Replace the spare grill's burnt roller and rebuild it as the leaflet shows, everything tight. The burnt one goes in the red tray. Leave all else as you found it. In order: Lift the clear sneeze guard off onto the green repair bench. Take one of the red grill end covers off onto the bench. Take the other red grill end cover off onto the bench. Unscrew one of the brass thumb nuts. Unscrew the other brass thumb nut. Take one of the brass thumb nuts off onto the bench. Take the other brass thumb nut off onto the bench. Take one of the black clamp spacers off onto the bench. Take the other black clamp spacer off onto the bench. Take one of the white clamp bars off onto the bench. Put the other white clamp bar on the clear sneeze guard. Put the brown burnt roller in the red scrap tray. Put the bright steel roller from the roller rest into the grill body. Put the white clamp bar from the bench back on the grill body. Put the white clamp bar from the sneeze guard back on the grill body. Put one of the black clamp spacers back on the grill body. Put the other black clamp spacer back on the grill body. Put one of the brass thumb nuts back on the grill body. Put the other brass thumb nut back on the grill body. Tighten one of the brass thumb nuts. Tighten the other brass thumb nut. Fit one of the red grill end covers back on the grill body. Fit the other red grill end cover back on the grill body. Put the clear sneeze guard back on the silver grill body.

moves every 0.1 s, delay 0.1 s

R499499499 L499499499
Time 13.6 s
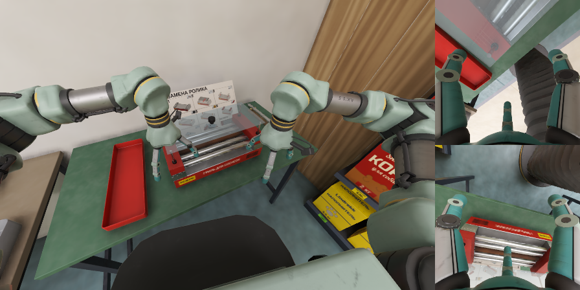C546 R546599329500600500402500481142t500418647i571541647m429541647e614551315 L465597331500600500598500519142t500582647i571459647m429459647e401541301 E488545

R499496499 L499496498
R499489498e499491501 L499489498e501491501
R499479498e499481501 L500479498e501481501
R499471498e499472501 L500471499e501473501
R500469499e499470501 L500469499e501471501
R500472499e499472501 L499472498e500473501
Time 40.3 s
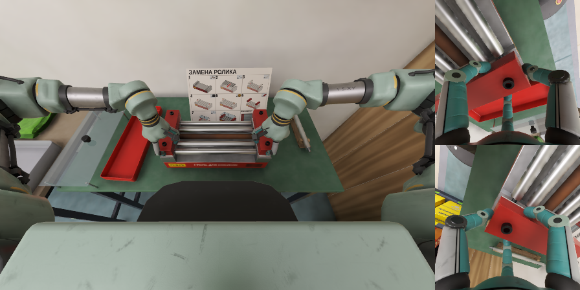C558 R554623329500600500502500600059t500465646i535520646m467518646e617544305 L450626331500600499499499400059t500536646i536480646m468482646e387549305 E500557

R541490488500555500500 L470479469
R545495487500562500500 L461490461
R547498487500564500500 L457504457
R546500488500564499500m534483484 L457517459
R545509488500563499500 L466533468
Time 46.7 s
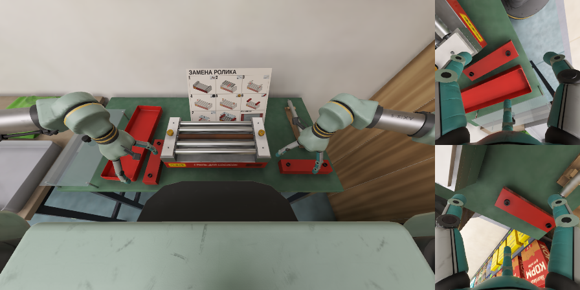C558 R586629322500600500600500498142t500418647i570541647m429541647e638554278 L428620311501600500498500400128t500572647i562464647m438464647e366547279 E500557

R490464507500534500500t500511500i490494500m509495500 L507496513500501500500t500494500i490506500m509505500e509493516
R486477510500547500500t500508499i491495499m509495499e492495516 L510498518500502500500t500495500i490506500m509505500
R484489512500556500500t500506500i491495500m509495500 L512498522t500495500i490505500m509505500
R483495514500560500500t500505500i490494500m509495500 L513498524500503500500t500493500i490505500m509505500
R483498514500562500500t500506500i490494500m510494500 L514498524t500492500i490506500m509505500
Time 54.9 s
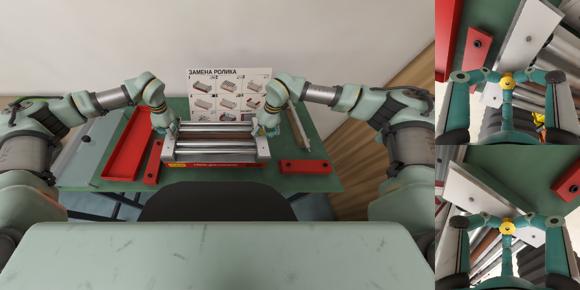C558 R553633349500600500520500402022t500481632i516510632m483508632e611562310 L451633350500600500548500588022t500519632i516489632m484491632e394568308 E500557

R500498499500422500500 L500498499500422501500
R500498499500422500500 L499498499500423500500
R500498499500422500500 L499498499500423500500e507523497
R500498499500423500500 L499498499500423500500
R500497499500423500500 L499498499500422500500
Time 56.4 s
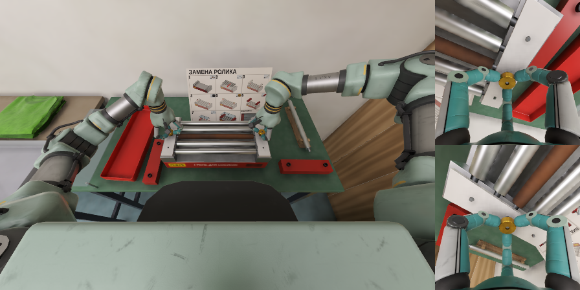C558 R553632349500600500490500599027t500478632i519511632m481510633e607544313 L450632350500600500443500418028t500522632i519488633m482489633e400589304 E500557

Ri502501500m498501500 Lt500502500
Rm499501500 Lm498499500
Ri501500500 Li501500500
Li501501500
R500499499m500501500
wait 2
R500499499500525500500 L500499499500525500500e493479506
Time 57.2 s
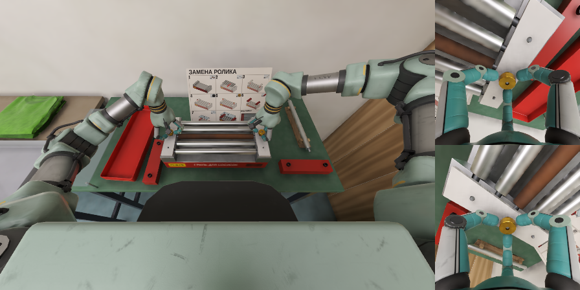C558 R553632349500600500488500599033t500475632i521512633m479512633e606544313 L450632351500600500444500417034t500525632i522487632m479488632e400590304 E500557

R500499499500550500500 L500499499500550500500e487463509
R501499499500569500500 L500498499500569500500
R501499499500575500500 L500499498500575499500
R501499499500577500500 L500499498500576499500
R500499499500578500500 L500499499500577500500
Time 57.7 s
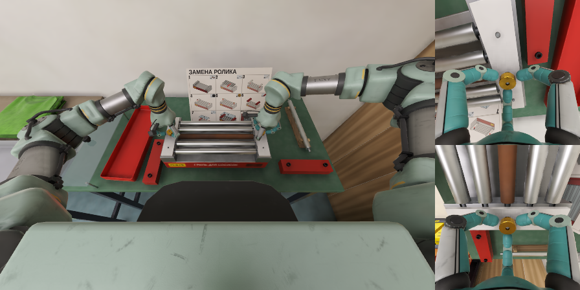C558 R553632349501600500560500580033t500475632i521512633m479513633e607547313 L451633351500600500402500480034t500525632i522488632m478488632e396578307 E500557

R500499499500578500500 L500498499500577500500
R500499499500578500500 L500498499500577500500
R500499498500578500500 L500498499500577500500
R500499499501577500500 L500499499500577500500
R500499498500577500500 L500499499500577500500
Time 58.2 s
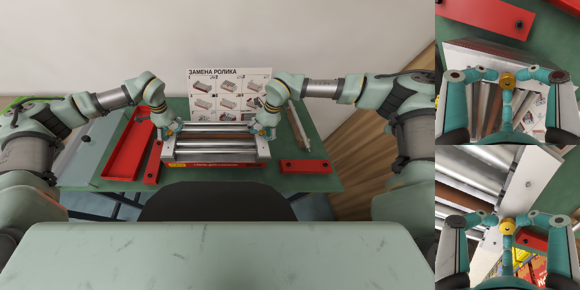C558 R553632349500600499598500479033t500475632i521512633m479513633e609553312 L451632351500600500439500579034t500525632i522488632m478488632e394569309 E500557

R500499498500577500500 L500499499500577500500
R500499499500578500500 L500498499500578500500
R500499499500578499500 L500498499500578500500
R500499499500576499500 L500498499500577500500
R500499499500575500500 L500499499500575500500e502488503
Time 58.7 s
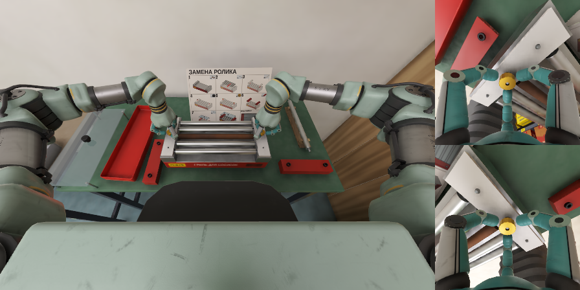C558 R553632349499600500524500403033t500475632i521512633m479513633e610560310 L450633351499600500545500589034t500525632i522488632m478488632e394561310 E500557

R500499499500575500500 L500499498500575500500
R500499498500576500500 L500499498500576500500
R500499498500577500500 L500499499500577500500
R500499499500578500500 L500498499500577500500
R500499499500578500500 L500498499500577500500
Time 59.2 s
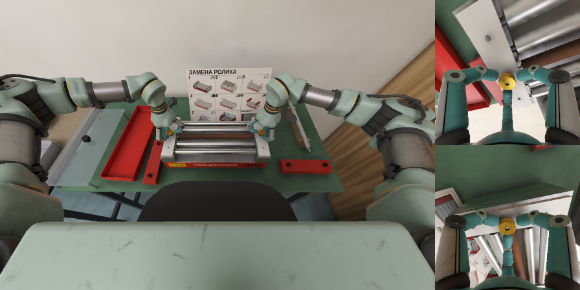C558 R553633349499600500424500435033t500475632i521512633m479513633e611568309 L451633351499600500600501500034t500525632i522488632m478488632e395556311 E500557

R500499499500578499500 L500498499500577500500
R500499499500577499500 L500499499500578500500
R500499499500577500500t500503501i497499500m503498500 L500499499500578500500t500497500i497501500m502501500
R500499499500577500500t500505501i496498500m504497500e492525496 L500499499500578500500t500495500i496502500m504502500
R500499498500572500500i496498500m504497500 L500499499500572500500
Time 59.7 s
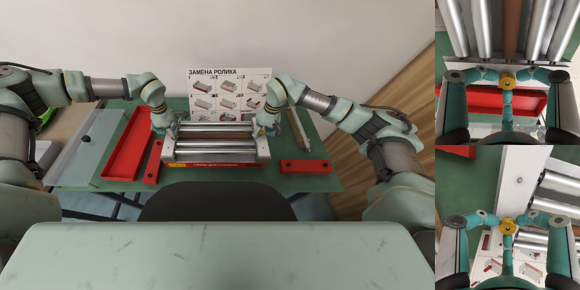C558 R553633350500600500408500540031t500477633i520512633m480512633e610576307 L451633351500600501543501410032t500523632i521488632m479488632e396549312 E500557

R500499498500533500500t500504500i496497500m505497500 L500498499500532500500t500496500i496502500m504502500
R500499499500484500500t500499499i499500499m501500499 L500498499500484500500t500502500i496502500m504502500
R500499499500446500500t500502498i495498497m505497497 L500499499500446500500i496503500m499500500
R500499499500429500500t500505496i491495494m509495493 L500499499500429500500t500498499i497502498m504502498
R500498499500424500500t500507496i490493493m511494493 L499499498500424500500t500494497i493504495m508505495
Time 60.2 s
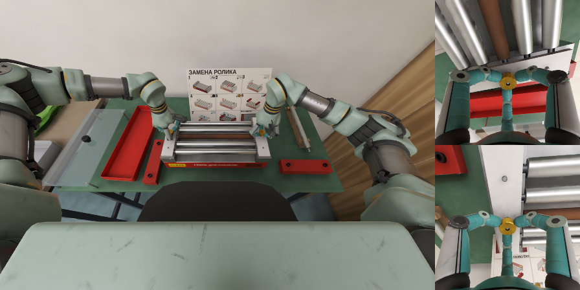C558 R553633349500600500412500547024t500480632i517511632m483509632e609579306 L451633351500600501536501407026t500522632i517491633m482489633e396548313 E500557

R500498498501423500500t500507496i490493493m511495493 L499499498500423500500t500491495i489505492m512508492
R501497498501422500500 L500498498500422500500
R501497498500422500500i491493494 L500498498500422500500m510507493
R501497499500422500500 L500498498500422500500t500493496
R501497499500423500500 L500498498500422500500
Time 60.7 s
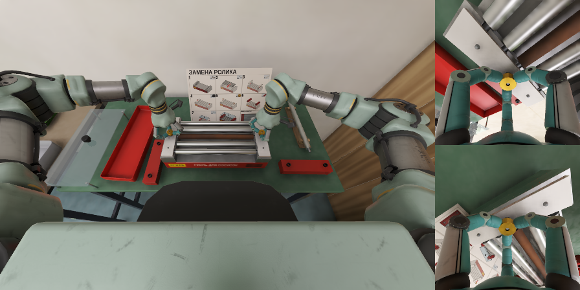C558 R553633349500600500419500441022t500481632i516510631m483508632e611570308 L450633351500600500600500492022t500520632i517492632m484489632e395554311 E500557

R501497499500423500500 L501498498501422500500
R501497499500423500500 L501498498501422500500
R501497499500423500500 L501498498500423500500e501521498
R500498499500422501500 L501498499500423500500
R500498499500422501500 L501498499500423500500
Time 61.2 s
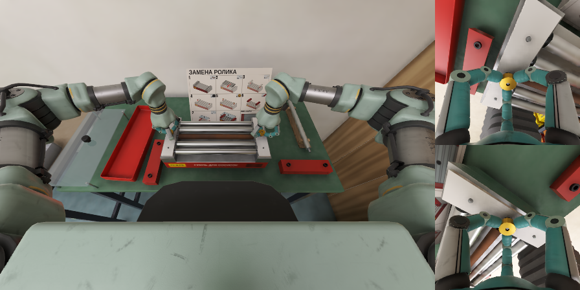C558 R553633349500600500518500402022t500481632i516510632m483508632e611562310 L451633350500600500550500587022t500520632i517492632m484489632e394560310 E500557

R500497499500422500500 L501498499500422501500
R500497499500423500500i491492494m511496494 L501498499500422500500
R500497499500423500500 L501498499500422500500
R500498499500422500500 L500498499500423500500
R500498499500422500500 L500498499500423501500
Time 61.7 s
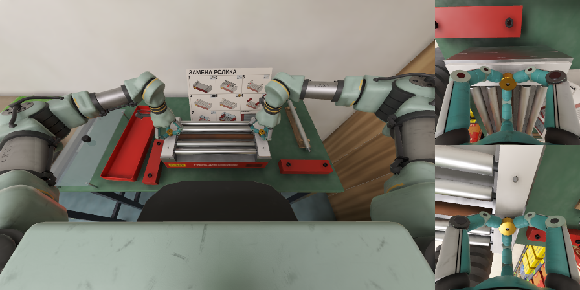C558 R553633349500600499596500474022t500481632i516510632m484509632e610555311 L450633350500600499443501582022t500520632i516492632m484489632e394569309 E500557

R500498499500422500500 L500498499500422501500
R500498499500423500500 L500498500500422501500
R500498499500422500500 L500498499500422500500
R500498499500422500500t500505497i493493495m509497495 L500498499500423500500t500494497i491503495m508506494
R500498499500422500500t500502499i497497498m504499498 L500498499500423500500t500498499i496501498m503502498
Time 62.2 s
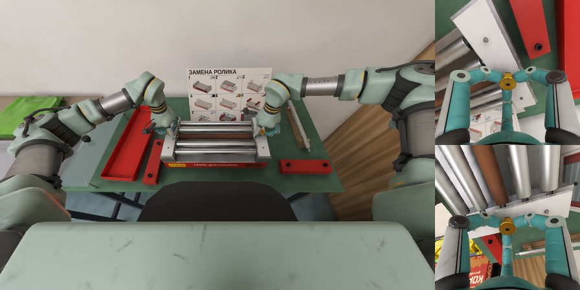C558 R553633349500600500565500576022t500481632i516510632m484509632e608549313 L451633350500600500401500485022t500520632i517492632m484489632e395577307 E500557

R500498499500425500500t500499500i500501500m499500500 L500498499500425500500t500501500i501500500m499500500
R500498498500445500500t500498500i501501500m498501500 L499498499500445500500t500502500i502499500m498499500
R500498498500469500500t500497500i503501500m497502500 L499499499500469500500t500503500i502498500m497499500
Rt500496500i503501500m497502500 Lt500503500i502498500m497499500
Rt500497500i503501500 L500499499
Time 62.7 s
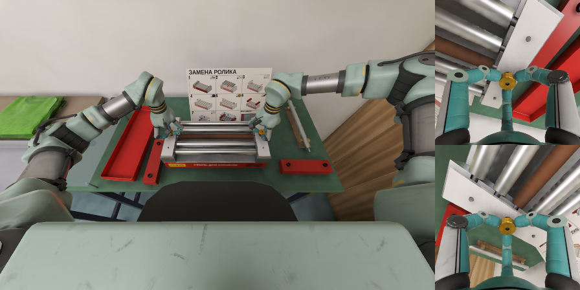C558 R553633350500600500489500599028t500478632i519511632m481510632e606544313 L450633351501600500443500418028t500523632i519490632m481488632e397584305 E500557

Rm498502500
Li501499500
R500499499500512500500 L500498498500511500500i501498500m499500500
R500499499500535500500 L500498498500535500500
R500499499500557500500i501500500 L500498499500557500500i501499500m499500500
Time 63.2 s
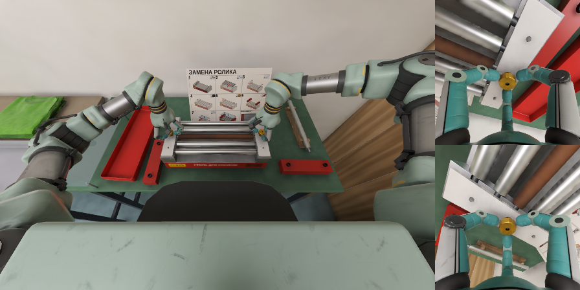C558 R553633349500600500495500600033t500475632i521512632m479512632e606544313 L450633351501600500439500421032t500525632i521489632m479487633e397584305 E500557

R500499499500571500500 L500499499501571500500e495475507
R501498499500576500500 L500499499500576500500
R501499499500577500500 L500499499500577500500
R500498499500578500500 L500498499500577500500
R500499498500578500500 L500498499500577500500
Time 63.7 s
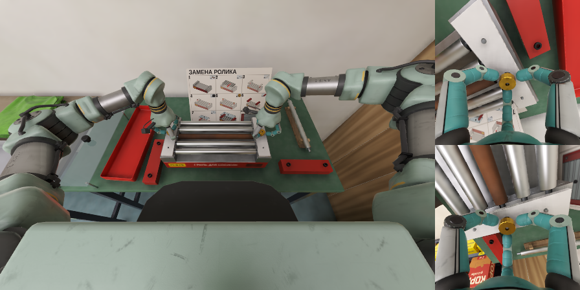C558 R553632350500600500582500557033t500475632i522512632m479512632e608549312 L450633351500600499401500511033t500525632i522488633m479487633e395574308 E500557

R500498499500578500500 L500498499500577500500
R500499499500577500500 L500499498500577500500
R500499499500577500500 L500499498500578500500
R500499499500577499500 L501499498500578500500
R500499498500578500500 L501498499500578500500
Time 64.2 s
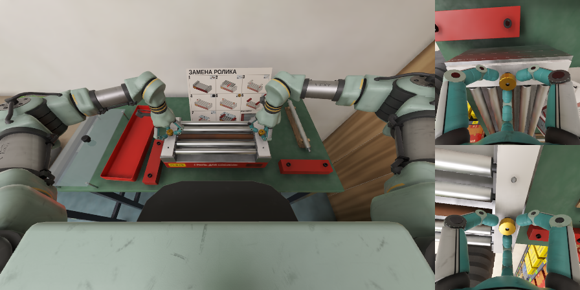C558 R553632350499600499587500450033t500475632i522512632m479512632e610555311 L450633351500600500467500594033t500525632i522488633m479487633e394566309 E500557

R500499499500578500500 L500498499500577500500
R500499498500577500500 L500498499500577500500
R500499499500576500500 L500498499500576500500e501490502
R500499499500575499500 L500499499500575500500
R500499499500576499500 L500499499500575500500
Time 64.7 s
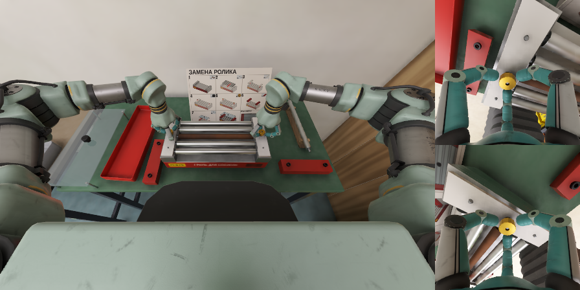C558 R553633349499600500494500400033t500475632i522512632m479512632e611562310 L450633351499600500570500571033t500525632i522488633m479487633e394559311 E500557

R500499498500576500500 L500499499500576500500
R500499498500577500500 L500498499500577500500
R500498499500577500500 L500498499500578500500
R500498499500578500500 L500498499500578500500
R500499499500578500500 L500499499500577500500
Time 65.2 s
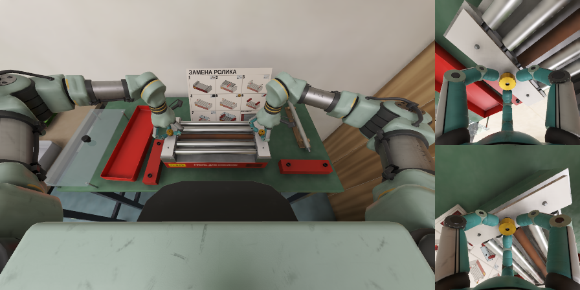C558 R553633349500600500408500461033t500475632i522512632m479512632e611569308 L451633351500600501595500469033t500525632i522488633m479487633e395553312 E500557

R500499499500578500500 L500499499500577500500
R500499499500577499500t500505500i496498500m504498500e492525497 L500499499500577500500t500495501i496502500m504503500
R500499499500577499500 L500499499500578500500
R500499498500559500500i496498500m504498500 L500498499500559500500i496502500m504503500
R500499498500513500500t500503500i496498500m504498500 L500498498500513500500t500501500i496502500m504503500
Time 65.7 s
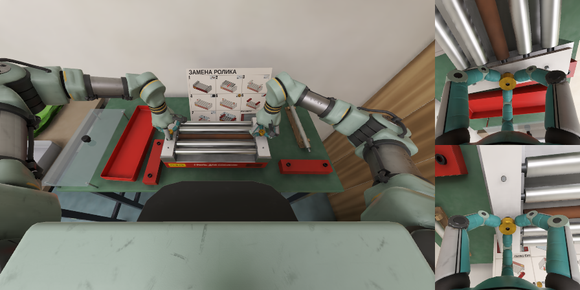C558 R553633350500600500425500566026t500479632i519511632m482511632e609579307 L451633351500600500514500401026t500521633i519489633m482489633e396548313 E500557

R500499499500467500500t500499500i499500499m501499499 L500498499500467500500i496502500m501500500
R500499499500437500500t500502498i494497496m505497496 L500499498500437500500t500500499i499501499m502500499
R500499499500426500500t500505496i491494493m510495493 L500499499500426500500t500495497i495503496m506504495
R500498498500423500500t500507496i489493493m511494493 L499499498500423500500t500492496i490505493m510507493
R500497498500423500500 L500498498500423500500t500491495i488506492m512508492
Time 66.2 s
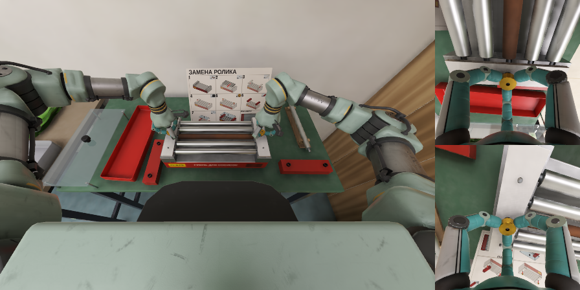C558 R553633349500600500402500518022t500480631i516510631m483509631e609576307 L451633351500600500563500423023t500520632i517491632m483489632e396549312 E500557

R501497499500423501500 L500498498500422500500
R501497499500422501500i491494494 L500498498500422500500i489505493
R501497499500422501500 L500498498500422500500
R501497499501422500500 L500498498500422500500
R501497499501423500500 L501498498500423500500
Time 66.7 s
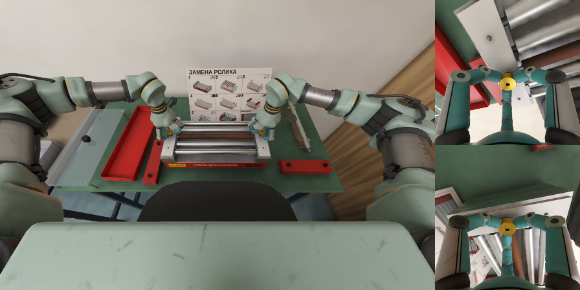C558 R553633349500600500442499419022t500481631i516510631m483509631e611568308 L450633350500600500597500524022t500520632i517492632m484490632e395555311 E500557

R501498499500423500500 L501498499500423500500
R501498499500423500500 L501498499500423500500
R500497499500422500500 L501498499500422500500
R500497499500422500500 L501498499500422501500
R500498499500422500500 L500498499500422501500
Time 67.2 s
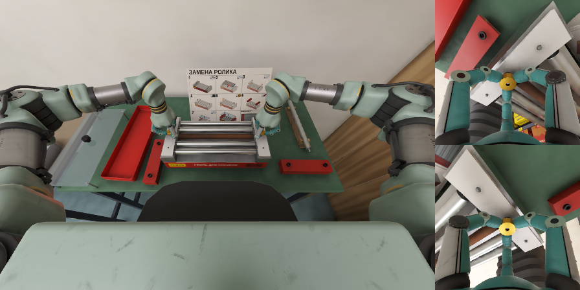C558 R553633349500600500548500412022t500481631i516510631m483508631e611560310 L451633351500600499521501598022t500520632i517491632m484489632e394562310 E500557

R500498499500423500500 L500498499500422501500
R500498499500423500500 L500498499501423500500
R500498499500422500500 L500498499501423500500
R500498499500422500500 L500498499500423500500
R500498499500422500500 L500498499500422500500
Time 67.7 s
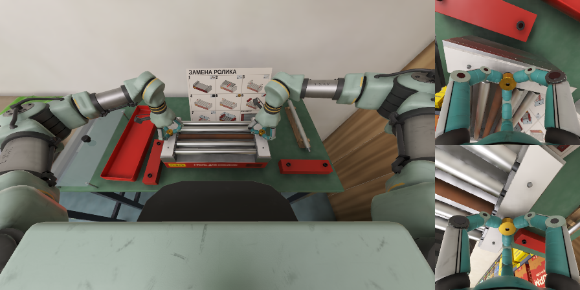C558 R553633349500600500600500505022t500480631i516510631m483508631e609553312 L450633350500600500421500561022t500519632i516491632m484489632e394569308 E500557

R500497499499423500500 L500498499500422500500e507524497
R500498499499423500500 L500498499500422500500
R500498499500422500500t500504498i494496497m506497497 L500498499500422500500t500496498i493503496m507504496
R500498498500422500500t500501500i499499500m501499500 L500498499500422500500t500499499i499501499m501501499
R500498498500431500500t500499500i501501500m499501500 L500498499500432500500t500501500i501499500m499500500
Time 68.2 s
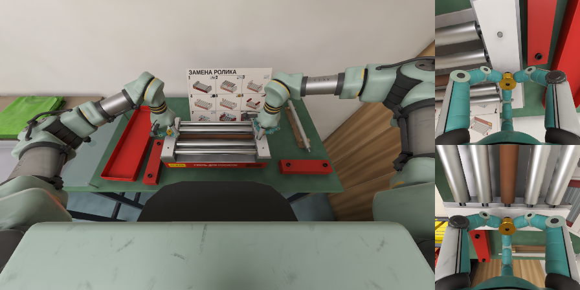C558 R553633349500600500538500592022t500480631i516510632m483508631e607547313 L451633350500600500411500455023t500520632i517491632m484489632e395579306 E500557

R500498498500455500500t500497500i502501500m498501500 L500498499500455500500t500503500i502499500m498499500
R500498499500478500500t500496499i503501499m497502499 L500498499500478500500t500504500i502498500m497499500
Li502498500m497499500
hold
Rt500499501i502501501m499501501 Li502499500m498499500
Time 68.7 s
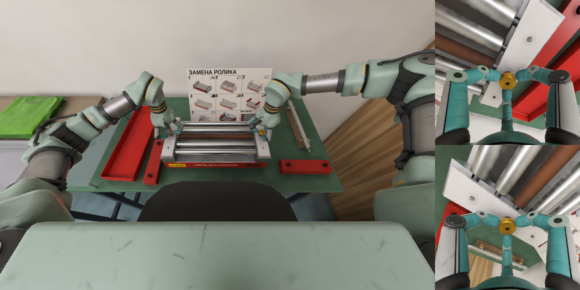C558 R553632350500600500488500599030t500476631i519512631m480510631e606544313 L451632351500600500444500417030t500524632i520489632m481487633e397584305 E500557

R500499498500502500500m499502501 L500499498500502500500i501499500m498500500
R500499498500520500500 L500499499500520500500i501499500
R500499498500544500500 L500499499500545500500
R500499499500564500500i501500500 L500499499500564500500
R501499499500574500500 L500499499500574500500i500499500
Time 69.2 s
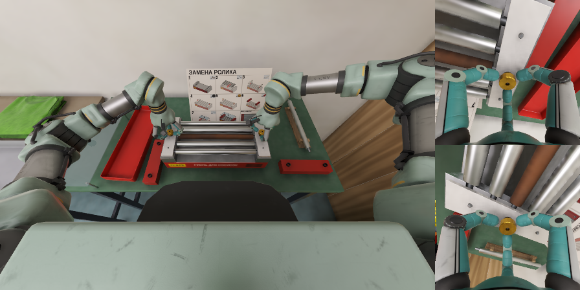C558 R553633349500600500517500599033t500475632i521512632m479512632e606545313 L451633351500600500423500437033t500525632i521488633m479487633e396582306 E500557

R501499499500577500500 L500498499500576500500
R501499499500578500500 L500498499500577500500
R500499499501577500500 L500498498500577500500
R500499499500577500500 L500499498500577500500
R500499499500577500500 L500499499500578500500
